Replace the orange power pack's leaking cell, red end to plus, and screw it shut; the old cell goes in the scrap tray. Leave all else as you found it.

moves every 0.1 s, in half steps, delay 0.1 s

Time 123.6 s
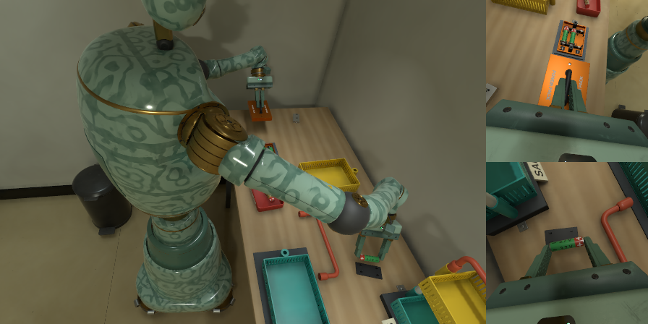C547 R608705348491588454400494508064e561628332 L528690510508577436401500487009e461649509

R455446581514466515500
R445462586514466515500
R439478586513466514500
R436490588513464514500
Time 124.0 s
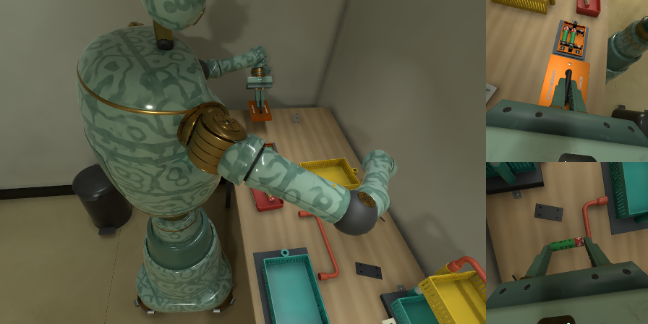C547 R599694365493592461403485481064e561623330 L528690510508577436401500487009e461649509

R434498589513464514500
R434502589512466512500
R434500589514464511500
R435500586513464509500
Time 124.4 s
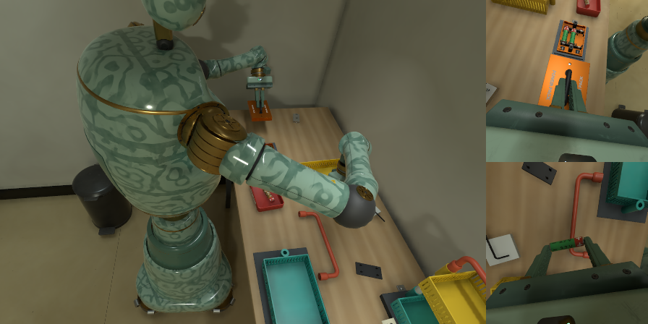C547 R585693384494595468413479455064e563625336 L528690510508577436401500487009e461649509

R435500586513464509500
R434500589513464509500
R434498589512462507500
R433500587512462506500
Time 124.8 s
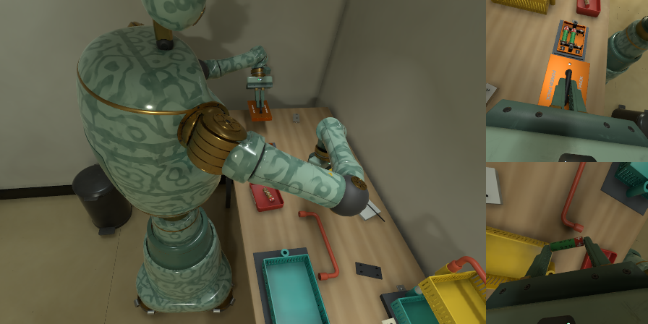C547 R570693403495597476430479431064e563628346 L528690510508577436401500487009e461649509

R435500586512464507500
R435500586512464506500
R435498586513462505500
R433498587512462503500
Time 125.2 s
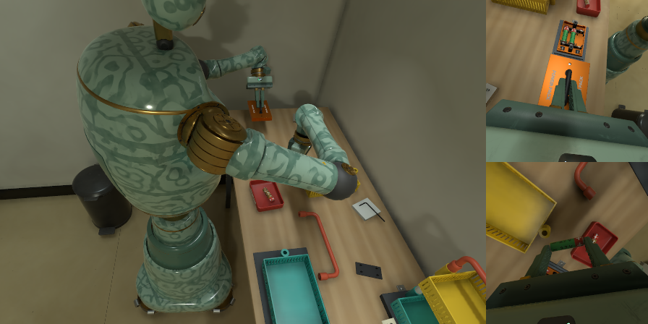C547 R556693422497598483454483413064e562632360 L528690510508577436401500487009e461649509

R435500586512464503500
R435508586512464503500e466530569
R438518585512462501500e458536566
R441532581512462501500
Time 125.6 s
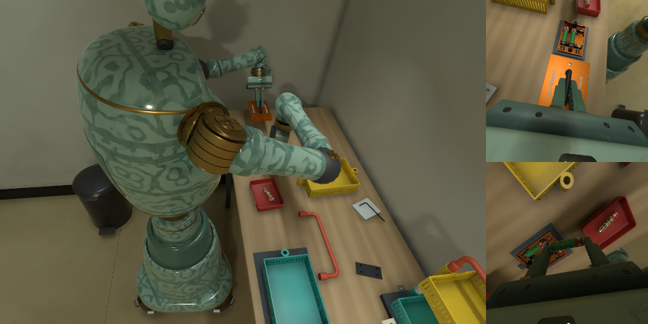C547 R542694441498600491480491402064e557637375 L528690510508577436401500487009e461649509

R446542577511464499500
R457540563511470499500
R468532544510476498500
R485518520506486499500
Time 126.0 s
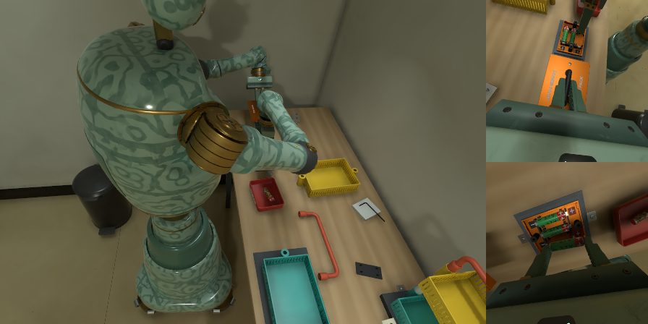C547 R530702458499600497507497400064e546644388 L528690510508577436401500487009e461649509

R496506506
hold
hold
hold
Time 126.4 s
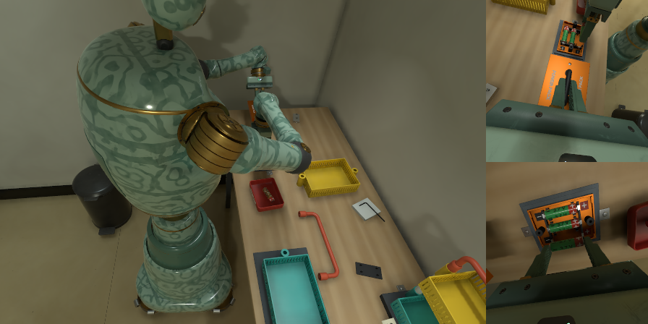C547 R529705461500600500513500401064e544646390 L528690510508577436401500487009e461649509

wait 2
R499516498
R499532498500502500500
R497532499
R499526498
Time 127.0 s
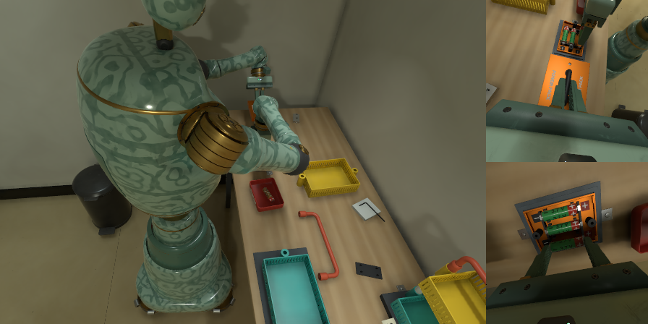C547 R529709460500600500512500401064e542648390 L528690510508577436401500487009e461649509

R500520500
R500516500
R499518498
R499518498
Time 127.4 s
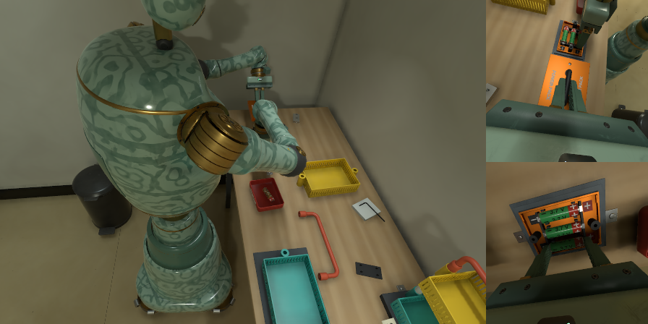C547 R529713461500600500512500401064e541649390 L528690510508577436401500487009e461649509

R499516498
hold
hold
R499508498
R499502498498500501510
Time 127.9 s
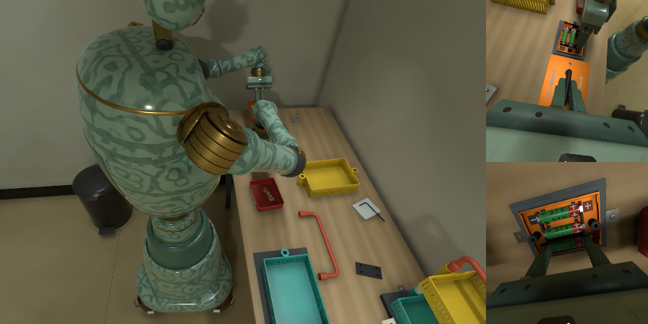C547 R529713461500600501512501401064e541650390 L528690510508577436401500487009e461649509

R499500498498500501505
hold
hold
R499496498
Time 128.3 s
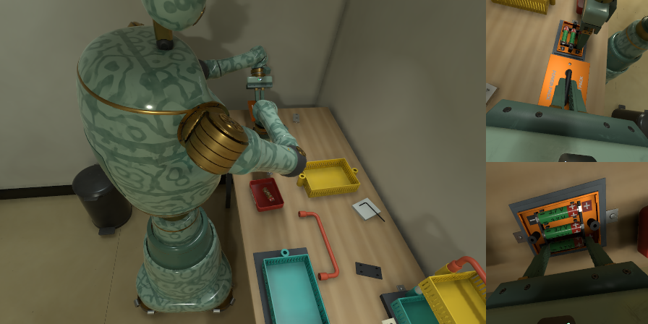C547 R529713461500600500512500401069e541650390 L528690510508577436401500487009e461649509

R499482498
R500466500
R500458500
R499462498
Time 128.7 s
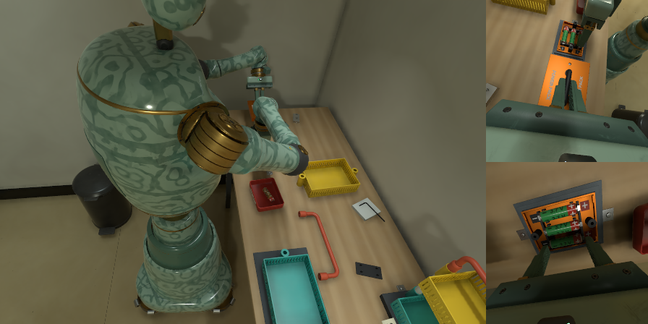C547 R529708461500600500512500401069e542648390 L528690510508577436401500487009e461649509

R499478498
R500492500
hold
hold
hold
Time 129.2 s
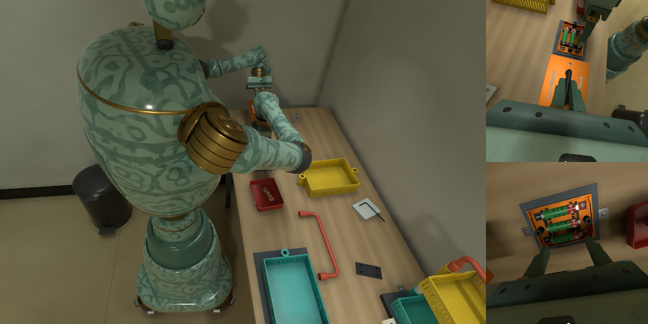C547 R529704460500600500512500401069e544646390 L528690510508577436401500487009e461649509

R511480486504498494500 L502502477
R525458468505496487500 L505506451
R541446447505494482500 L509508425
R553444435507494481500 L510510409
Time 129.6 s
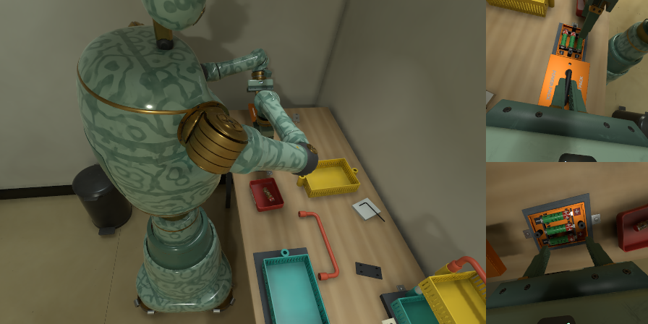C547 R532698456506600502515501401069e547644387 L529691503508577437401500487009e460652507

R560460425506494480500e541484419 L512512404e495538461
R564478416506492480500 L512512404e498536454
R567488413506492480500 L512510404e501532455
R567492413505494478500 L510512404e502528457
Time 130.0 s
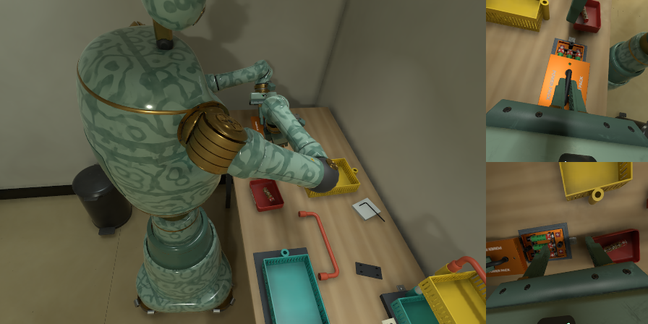C547 R546691439521597509520504402069e557640369 L531694482508577437401500487009e458660499

R566492415505494478500 L509518412e504526456
R565490414503492479500 L510524422e505524454
R565490414503492479500 L507530441
R567490413505494478500 L503530461
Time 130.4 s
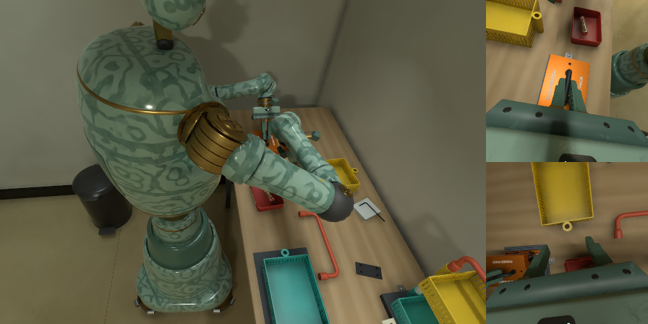C547 R560689421536592514526504404069e559638346 L534699464509577436401500487009e458665489

R565492414505494478500 L500520482
R565490414504494476500 L499506494
R564490416502494477500
R563490417503494479500
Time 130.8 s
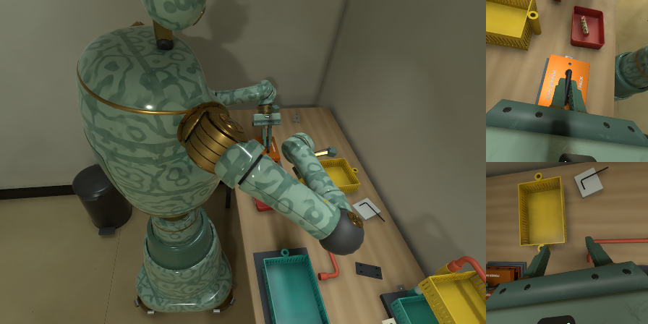C547 R574687402551584519532502405069e556632323 L534702460509577436401501487009e458667485

R550492432504496480500
R536494450502496486500
R521496474501498493500
R507498492
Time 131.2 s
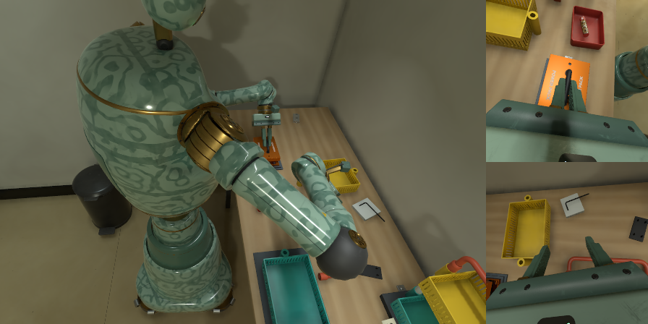C547 R585685389560577523535500406069e549623308 L534702460509577436401501487009e458667485

hold
L500500500
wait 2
L499506503
L500514504
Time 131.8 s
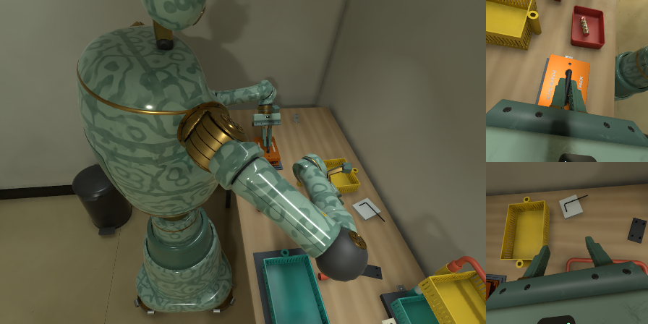C547 R585685389560577523535500406069e549623307 L534703461509577436401501487009e459667485

L502516504
L501514502
L499510503
L496506502
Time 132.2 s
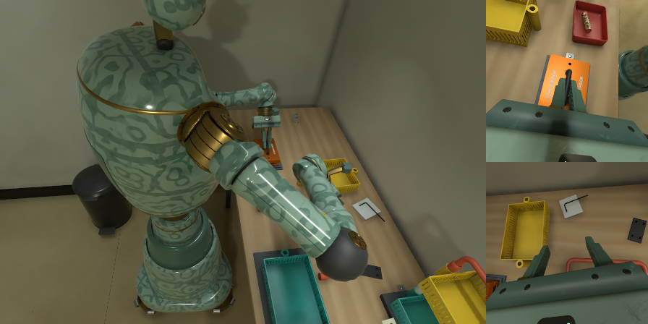C547 R585685389560577523535500406069e549623307 L534706461509576436401500487009e459667485

L496502500
L495502498
L496502497
L498502496
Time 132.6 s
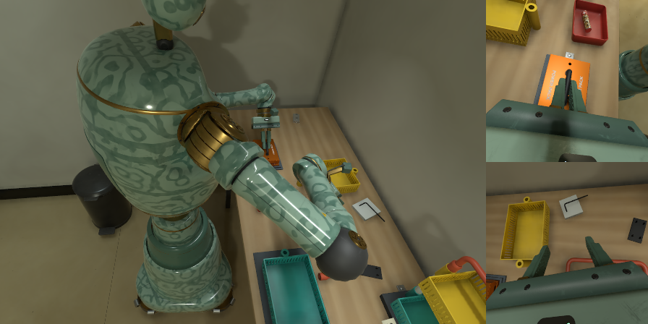C547 R585685389560577522535500406069e549623307 L534707461509576436401501487009e458668484

L500502496
L503502496
L504502498
L503500501
L502500504
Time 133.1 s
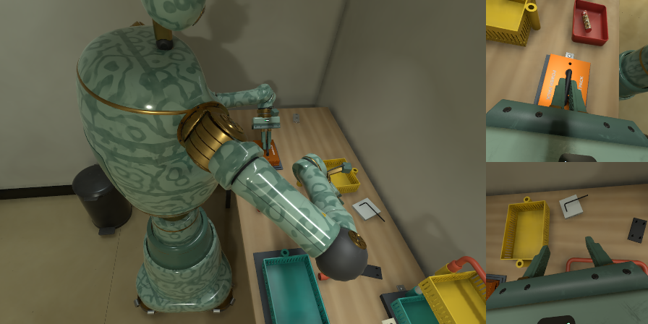C547 R585685389560577523535500406069e549623307 L534707461508576436401500487009e459668484

hold
L497500504
L496502502
L496504502
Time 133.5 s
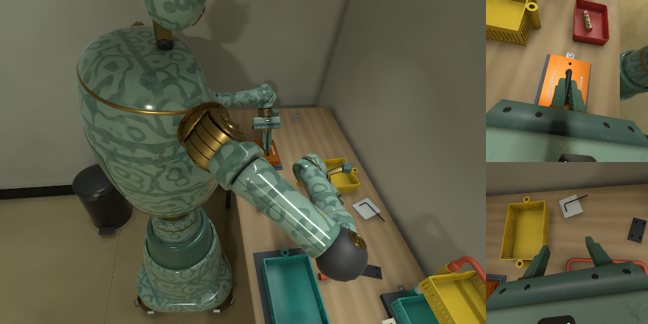C547 R585685388560577523535500406069e549623307 L535707461509576436401500487009e459668484

L498506501
L498506501
hold
hold
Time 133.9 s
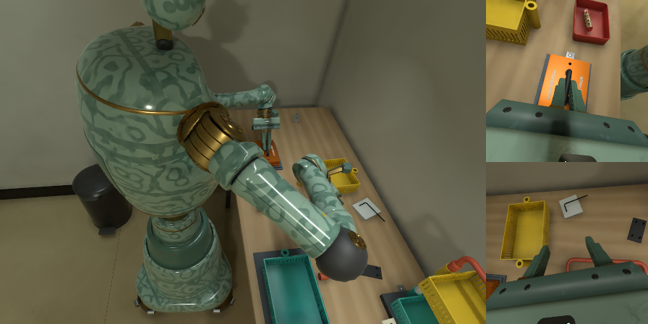C547 R585685388560577523535500406069e549623307 L534708461509577436401501487009e459668484

L498504501499500503521
hold
hold
R499498498
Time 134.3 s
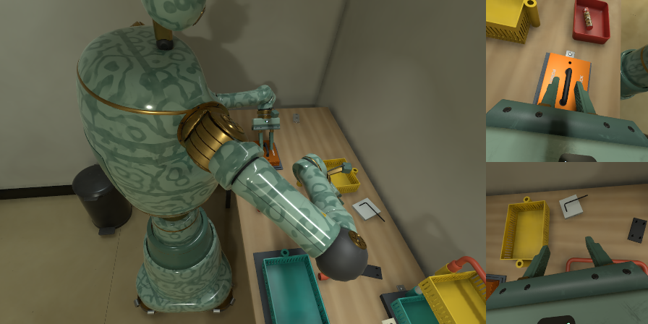C547 R585685389560577522535500406069e549623307 L534708461508577436401500487030e459668484

L497492504
L498480510
L497466521504498500500
L493458532510494506500e497490526
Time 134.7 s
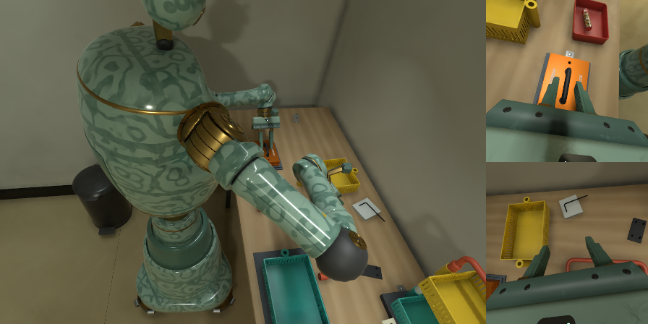C547 R585685388560577523535500406069e549623307 L534706462508577436401500487030e459667485

L487450548517490512500
L484438563524486513500
L476442580527484514500
L470460592527482516500e484462565
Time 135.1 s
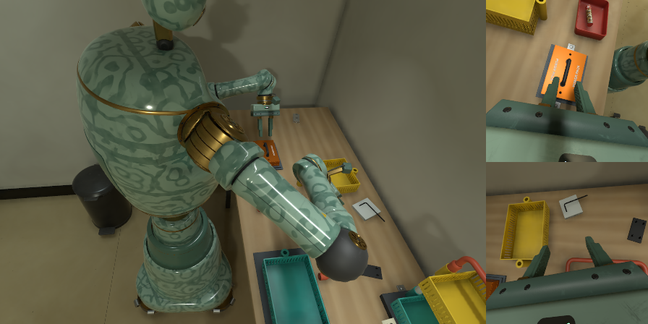C547 R585685388560577523535500406069e549623307 L532695472507585447402496479030e457663494

L468478600527482514500e479466554
L465494603528482513500e473470550
L462500607529480510500e467464556
L464502606529480510500
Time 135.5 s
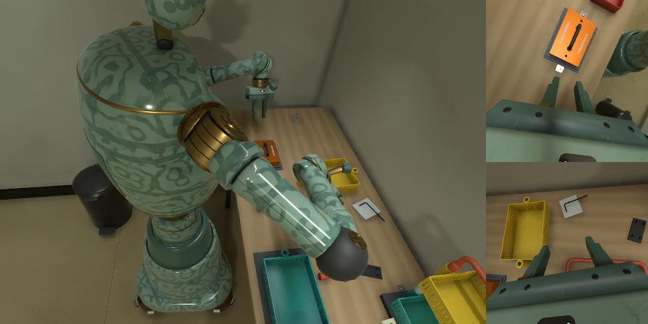C547 R585685388560577523535500406069e549623307 L525690493504594467407492464030e453656507

L464500606528480509500
L461502605528480509500
L467502593527482505500e475488518
L475500574522484505500e482494509
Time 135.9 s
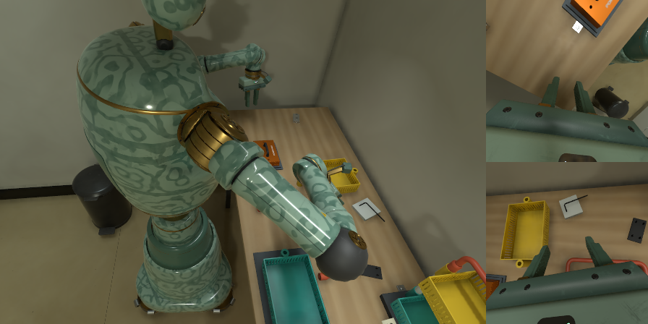C547 R585685388560577523535500406069e549623307 L517690516501599488414495449030e446649516

L483500548515488504500
L492500521
hold
hold
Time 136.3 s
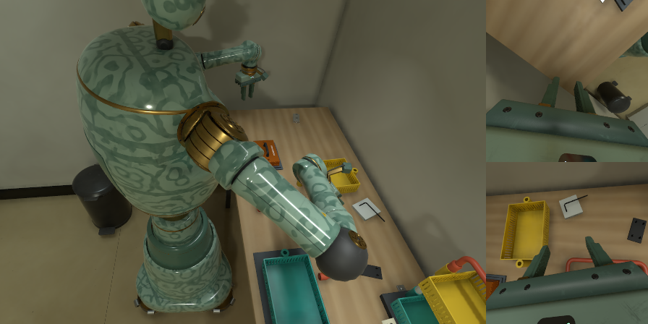C547 R585685388560577523535500406069e549623307 L513690527500600499419499441030e443648518

hold
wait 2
B500502493
B501504480
B501507465
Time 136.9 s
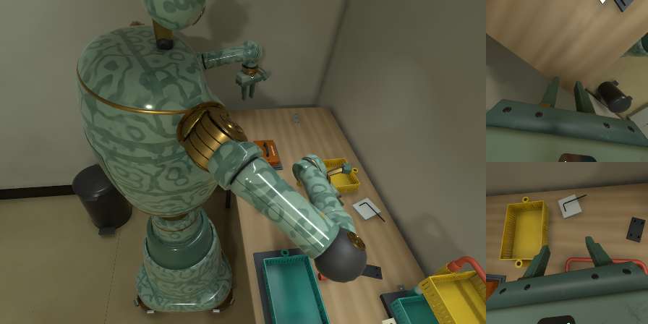C547 R584685387560577522534500406069e548623306 L515690527500600500418499443030e444648518

B501510453
B502513442
B503515434
B503516429
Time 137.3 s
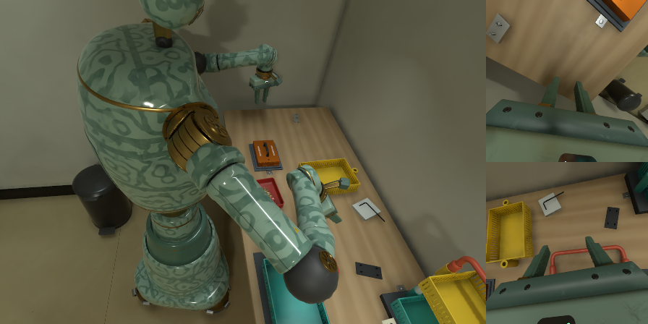C547 R579685371563577512519500402069e533623298 L531690519500600500410500456030e458648521

B503516427
B503516426
B502516429
B502514436
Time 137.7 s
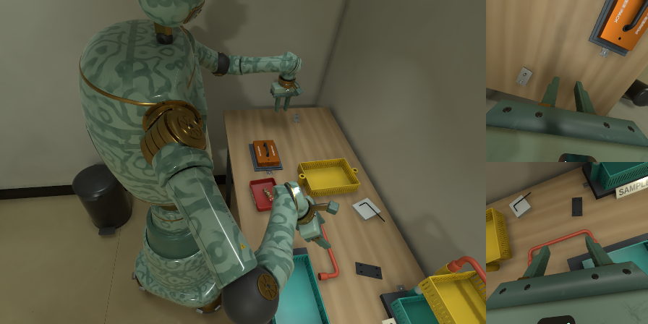C547 R568685349564577498497500400069e507623288 L554690505499600500403499477030e482648523

B502512445
B502510456
B501507469
B500503484
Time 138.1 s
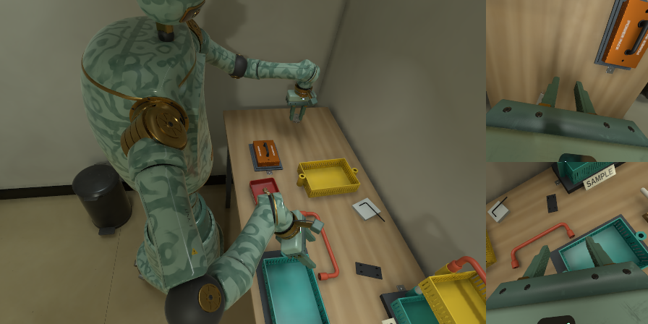C547 R557685336563577488482500402069e485623285 L567690492499600500400499492030e501648520

hold
hold
hold
hold
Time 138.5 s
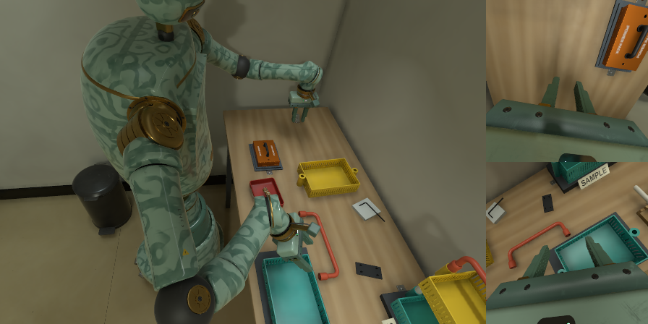C547 R555685335563577487480500402069e482623285 L568690490499600500400499494030e504648519

hold
hold
L506508526500494500500
L511520557500488500500
L517530583500482500500
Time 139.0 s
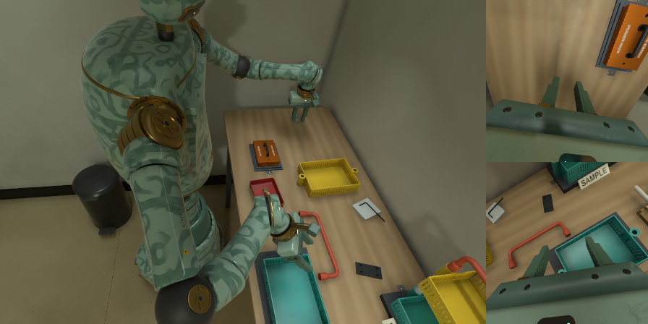C547 R556685335563577487480500402069e482623285 L568691492499600500400499492030e503648520

L521534596500478500500
L521534601499476498500
L522534602501476497500
L522536602502478499500
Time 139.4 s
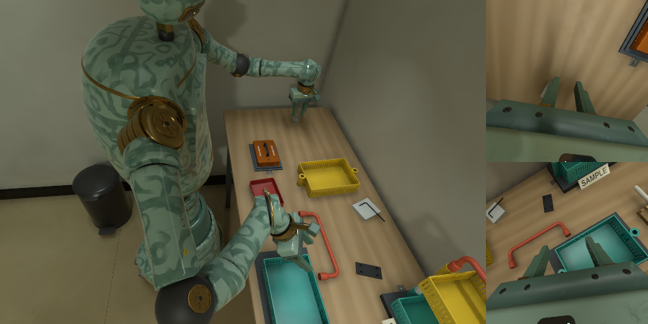C547 R556685335563577487480500402069e482623285 L573698512499600499403499477030e502647522

L521534596502478499487
L517530574502480499500
L512526548501486497500
L505514524501492497500
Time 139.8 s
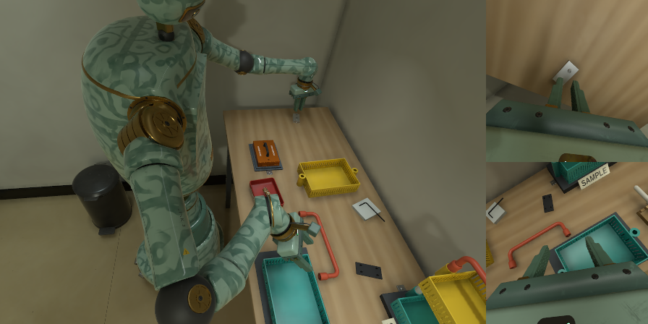C547 R556685335563577487480500402069e482623285 L577705532499600499408499461017e506643521

L502504508
L503498501502500499500
hold
hold
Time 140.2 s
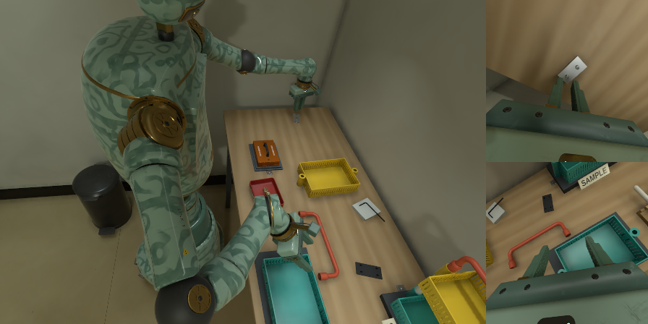C547 R556685335563577487480500402069e482623285 L578707535500600499409500458017e508642520

hold
L499514498
L499526498
L499526498
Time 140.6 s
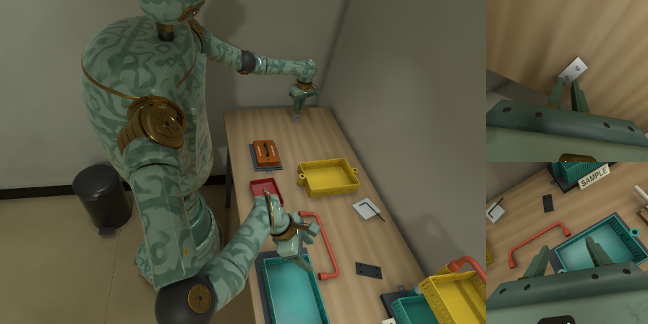C547 R556685335563577487480500402069e482623285 L578709535500600500409500458017e508643520

L500520500
L500518500
L500514500
L498508501
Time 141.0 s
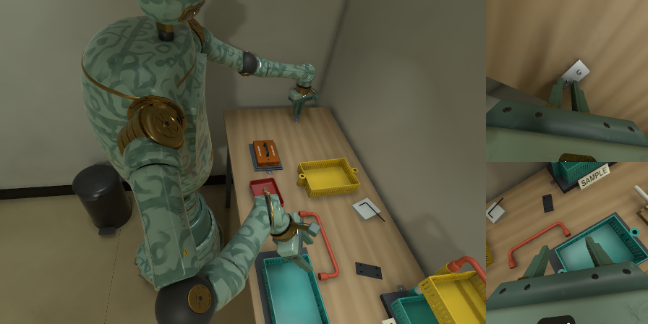C547 R556685335563577487480500402069e482623285 L578714535500600500409500458017e510643517

hold
hold
L500498500500500500483
hold
hold
